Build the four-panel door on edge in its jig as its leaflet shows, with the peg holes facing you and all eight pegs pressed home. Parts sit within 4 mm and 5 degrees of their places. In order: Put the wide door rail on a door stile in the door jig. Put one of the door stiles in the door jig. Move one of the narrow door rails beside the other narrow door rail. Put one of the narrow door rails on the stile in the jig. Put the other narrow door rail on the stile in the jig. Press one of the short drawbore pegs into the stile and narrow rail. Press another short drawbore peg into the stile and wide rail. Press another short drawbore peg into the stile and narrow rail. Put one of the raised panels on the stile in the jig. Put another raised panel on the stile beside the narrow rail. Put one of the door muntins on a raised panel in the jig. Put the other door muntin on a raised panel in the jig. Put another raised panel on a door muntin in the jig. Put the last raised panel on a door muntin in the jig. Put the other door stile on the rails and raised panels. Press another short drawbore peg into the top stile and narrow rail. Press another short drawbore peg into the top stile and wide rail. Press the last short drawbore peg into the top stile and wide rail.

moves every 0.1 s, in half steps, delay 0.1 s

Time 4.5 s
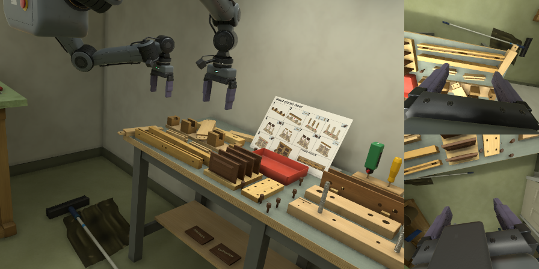C519 R521569542500600500570500428094e487469484 L464587631500600500430500572094e381557633

hold
B503498500
B511492500
B522485499
B533478499
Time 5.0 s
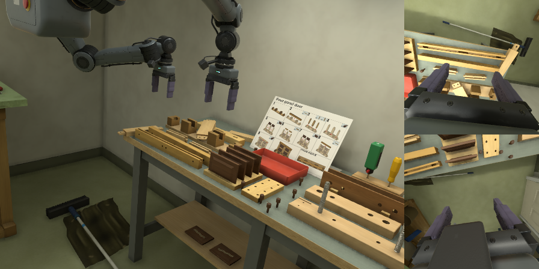C519 R526569543500600500570500428094e492469485 L470587632500600500430500572094e386557634

B542472499
B547468499
B549466499
B549466499
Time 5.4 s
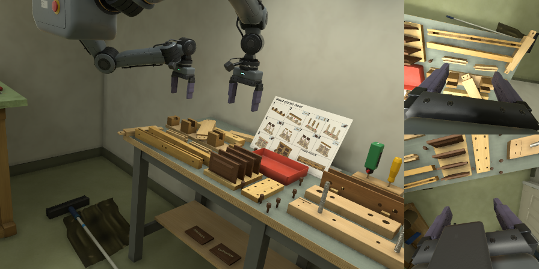C519 R550569547500600500570500428094e516469489 L494587636500600500431500572094e410557638

B547468499
B542471499
B534476499
B524487500
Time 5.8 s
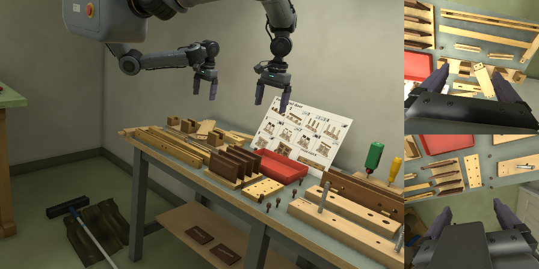C519 R573568550500600500569500428094e539469493 L518587640500600500431500572094e433557642

B514497500
hold
hold
hold
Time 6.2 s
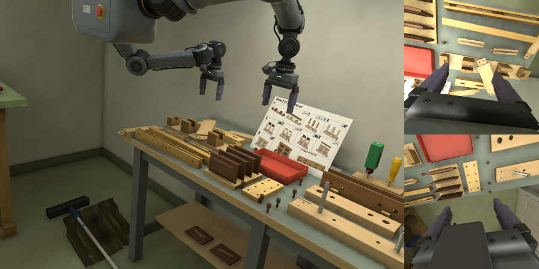C519 R576569552500600500569500428094e542469495 L520587642500600500431500572094e436557644

hold
hold
hold
hold
R500508500e500508500 L500508500e500508500
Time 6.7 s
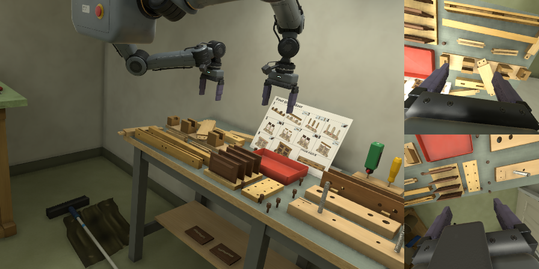C519 R576569552500600500569500428094e541469495 L520587642500600500431500572094e436557644

R500524500e500524500 L500524500e500524500
R500536500e500536500 L498536500e500536500
R500536500e500538500 L500536500e500538500
R500528500e500530500 L500528500e502530500
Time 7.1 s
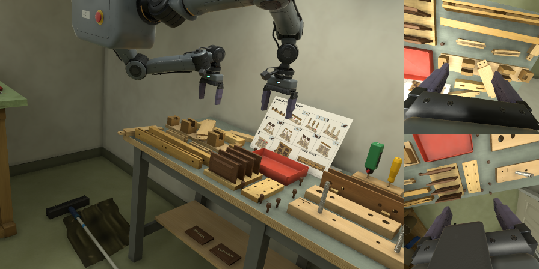C519 R576576552500600500569500428094e542476495 L520594642500600500431500572094e436563644

hold
hold
L502500500
hold
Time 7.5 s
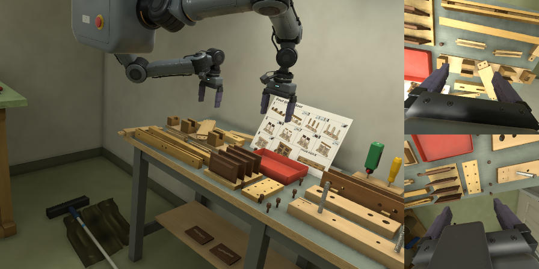C519 R576577552500600500569500428094e542477495 L520595642500600500431500572094e436565644

hold
L479506503507492495500
L458512511516484488496
L459524542520480487500
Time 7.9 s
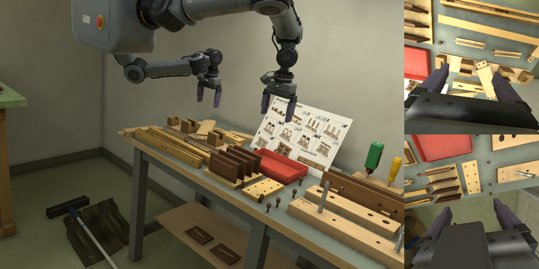C519 R576577552500600500569500428094e542477494 L516597643504600506426499568094e431568648

L476530573521478485500
L494534588521478483500
L504538588523478483500
L513542583525476484500
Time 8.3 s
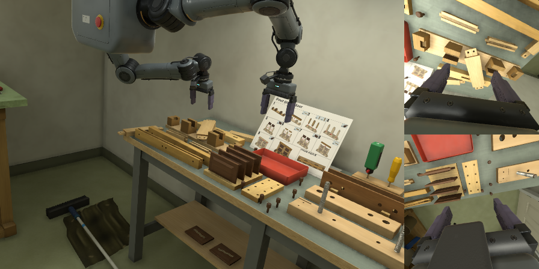C519 R576577552500600500569500428094e542477494 L513604660514596524416499554090e422570656

L519544584525476484500
L523546581523476483500
L524548579523478483500
L526548575523478483500
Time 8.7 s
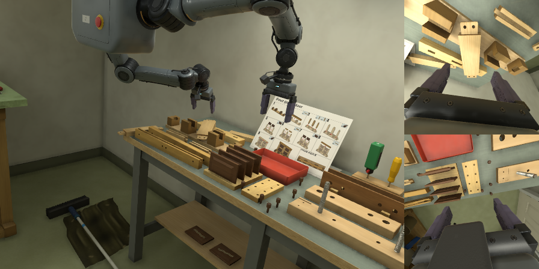C519 R576577552500600500569500428094e542477495 L518615678519588543407501538090e422569657

L527548573523478483500
L526542565521480485500
L520534550516484486500
L512520526510492491500
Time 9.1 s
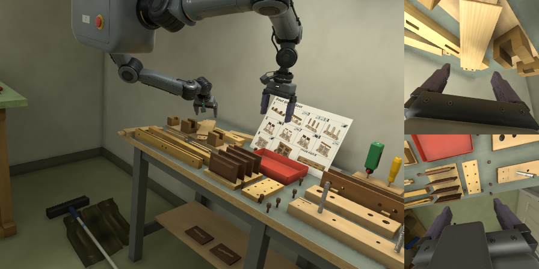C519 R576577552500600500569500428094e542477495 L523624693520578559403507524090e428568653

hold
hold
hold
L505522517500498502500
L510544536
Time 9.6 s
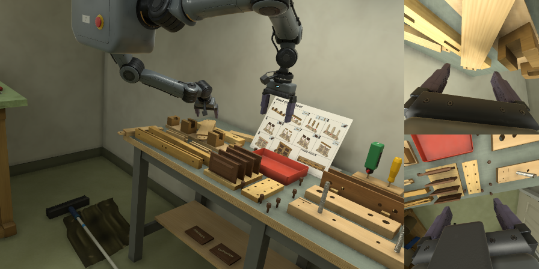C519 R576577552500600500569500428094e542477495 L524625694521577560403508523090e430567652

L514550541
L514550539
L511544532
L510532526
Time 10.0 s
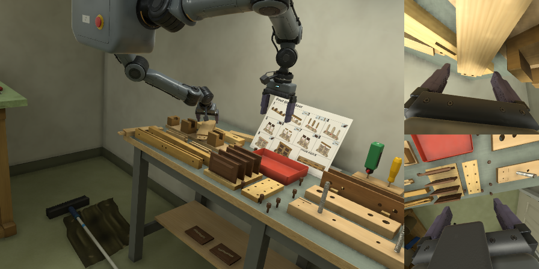C519 R576577552500600500569500428094e542477495 L527637703519577560403507522090e437563650

L507524519
L504518513
L501510506
L500504502
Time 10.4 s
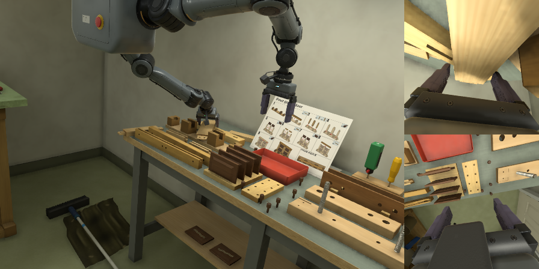C519 R576577552500600500569500428094e542477495 L528641707520577560403508522090e442559650

hold
L500500500500500500460
L500500500500500500460
L500500500500500500460
hold
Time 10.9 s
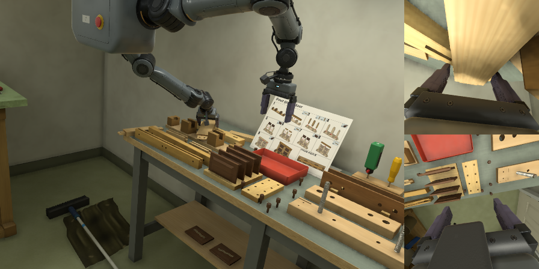C519 R576577552500600500569500428094e542477495 L528642707520577560403508522090e442559650

hold
L500500500500500500460
L500500500500500500490
L500500500500500500490
L500500500500500500490
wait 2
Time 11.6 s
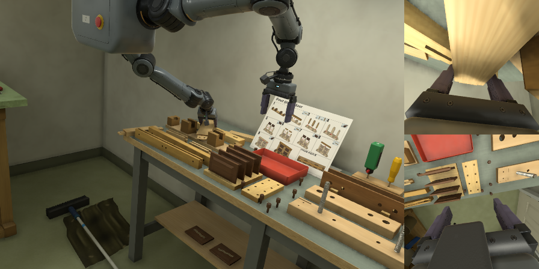C519 R576577552500600500569500428094e542477495 L528642707520578560403508522070e442559650

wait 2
R481506505503492494500 L500492500
R460514510504482488500e484518471 L500480500
R441520517506476487500e482502475 L500456498494498497500
R430520521507472485460 L502426498491498494500
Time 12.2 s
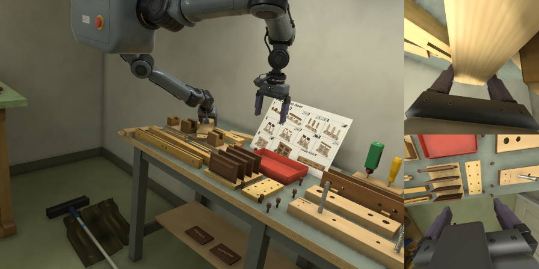C519 R568580554507600503577497437094e539479490 L528637706520578559403509522070e438562652

R423522524508470487460 L502404500491498494500
R421526528508468489460 L500396500493498495500
R420526530508468491500 L502392500494500497500
R416526533507466493462 L504390503
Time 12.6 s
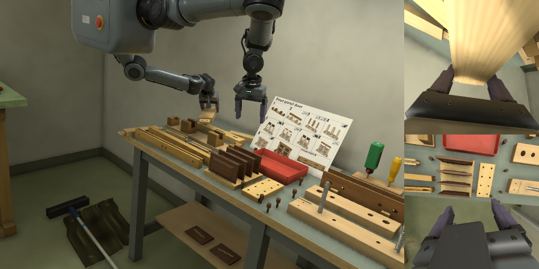C519 R550585560514598511590492457070e537482487 L528615706523581554403513521070e431565657

R415528537505466497500 L502390502503500505500
R419528539504466501500 L502392502507500505500
R421528540504466503500e486660498 L499402504509500506500
R422528542503466505500e491632519 L499418504509500506500
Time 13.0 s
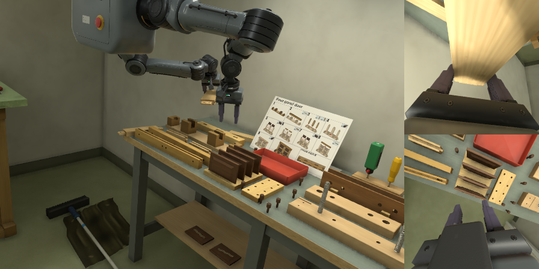C519 R532591569511598518598493481046e536509485 L528592706521579558403510522070e432559668

R426526547503466509500e501602541 L502452502508500503500
R426528547500466510500e511582557
R427528547498466510500e518570566
R433528548498466510500e517560572
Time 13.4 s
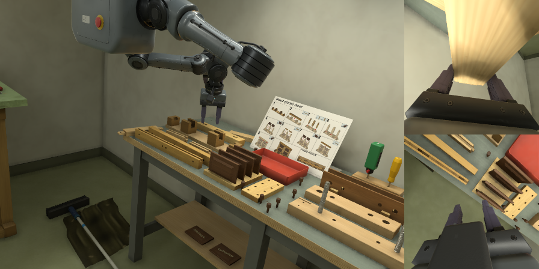C519 R515597579499598521600500508046e538529497 L528586707520577561403507522070e433555672

R434528554501466506500e518552578 L500498500498500500500
R434528558504466503500e515548581 L500498500
R435528562506466501500e515538583
R439528563506468501500e515526583
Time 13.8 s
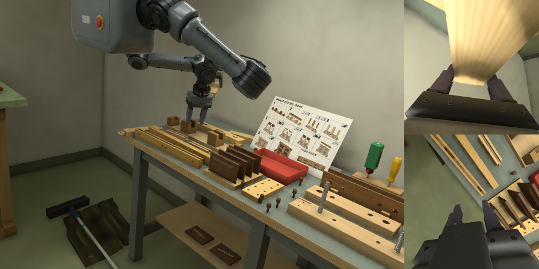C519 R501604592490597521594502534046e542539515 L528586707520577560403508522070e433555672

R452522555506472499500e512514573
R465518543504478499500e513504559
R480510523502488500500e509498534
hold
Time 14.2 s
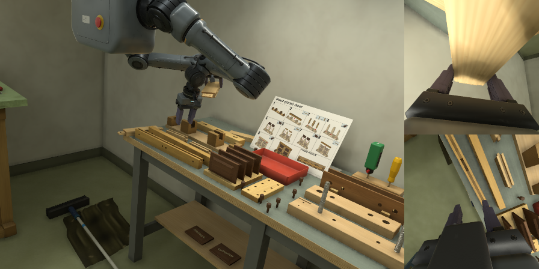C519 R493608602487597522587500549046e545541528 L528586707520577560403508522070e433555672

hold
R500500500
B499500501
B499500510
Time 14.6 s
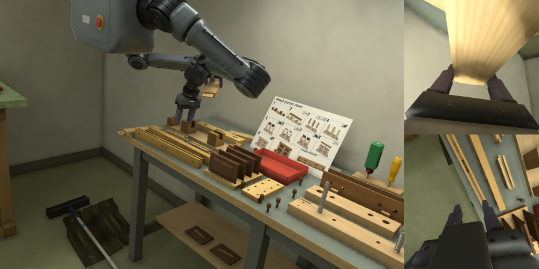C519 R492608602487597522587500549046e545541528 L528586707520577560403508522070e433555671

B500500526
B500500543
B500500555
B500500561
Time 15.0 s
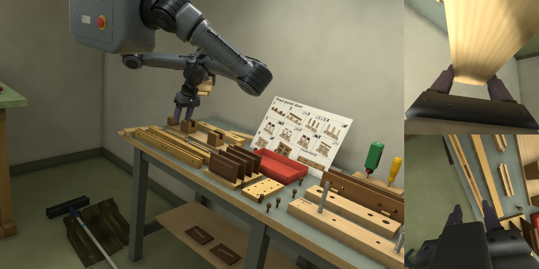C519 R489608610485597521581500559046e550541542 L512586718512577562401508510070e422555672

B500500561
B500500554
L500500500499500502500 B500500542
B500500527
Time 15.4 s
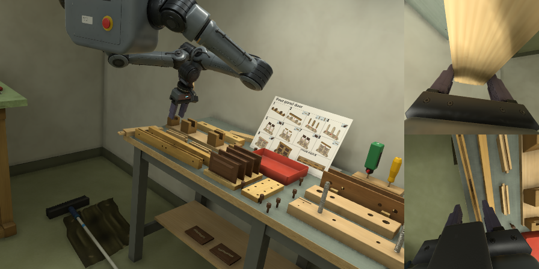C519 R483608621481597518570500572046e554541564 L487586731502577563400507494070e406555670

hold
hold
hold
L500498500
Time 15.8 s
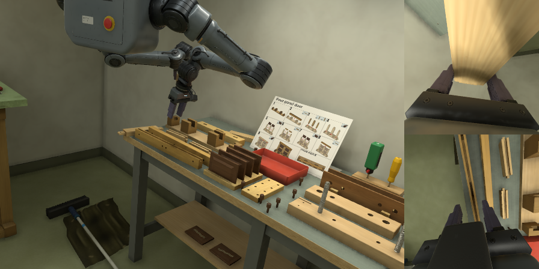C519 R482608621481597518568500573046e554541566 L485586732500577563401507492070e405555670

hold
hold
R496534504e496508498
R488570510e487522494
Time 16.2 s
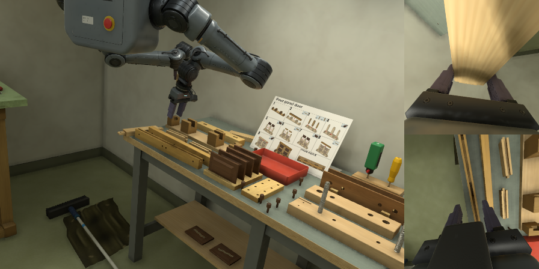C519 R482611622481597518568500573046e554542566 L485586732500577563401507492070e405555670

R485592513
R484600514
R484602514
R484594514
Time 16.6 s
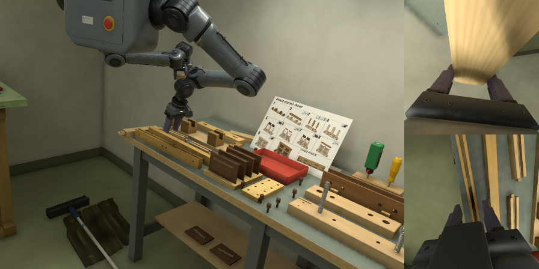C519 R478632625481597517568500573046e548550564 L485586732500577563401507492070e405555670

R487576513
R490558511
R491542509
R495530506
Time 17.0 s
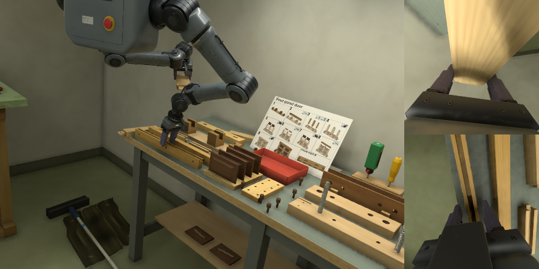C519 R476646627481597517568500573046e543556565 L485586732500577563401507492070e405555670

R496514503
hold
hold
R502500501500500500460
R502500501500500500460
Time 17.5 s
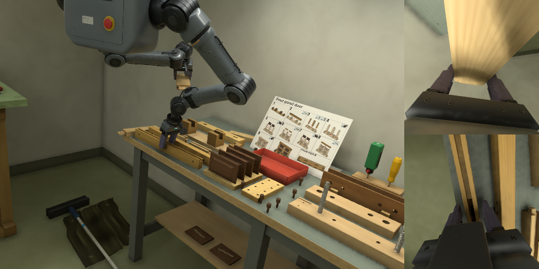C519 R475648628481597518568500573046e542557565 L485586732500577563401507492070e405555670

R500500500500500500460
R500500500
hold
R500500500500500500462
R500500500
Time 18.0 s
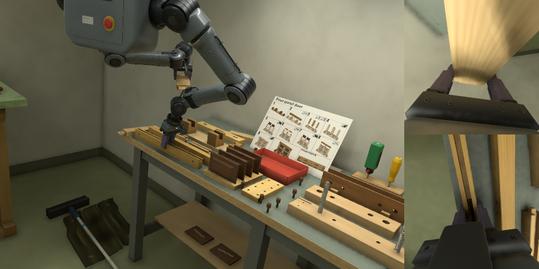C519 R475648628481597518568500573026e542557565 L485586732500577563401507492070e405555670

hold
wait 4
R500492500 L496496494496494494500
R501482503 L493494487493488487500
R506458510e514484512 L489492481491484482500
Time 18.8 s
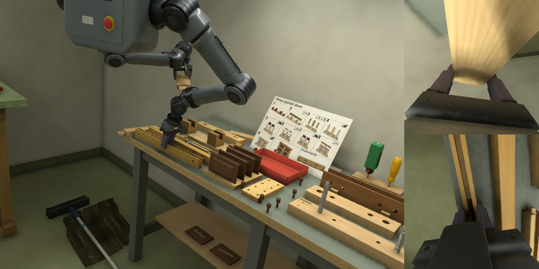C519 R475646628481597517568500573026e542556565 L484585731501579561401512487070e404556670

R513438518 L487490478491480478500
R527432536500502500500 L488488479490478475500
R540434554 L487488478488478474500
R554446565500502500500 L488488476488478474500
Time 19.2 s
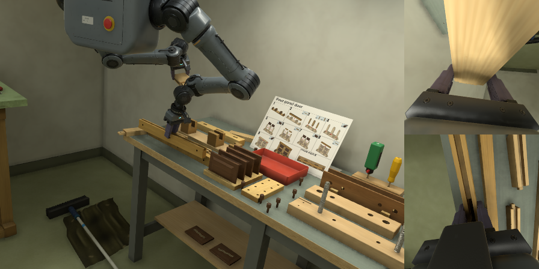C519 R481633635481597518569500572026e546551570 L481583726507583556409528471070e401558670

R562458569 L488488476488476474500
R563468570500502500500 L488488476488476474500
R564472573 L489486477488478474500
R564474573500502500500 L489488477490478475500
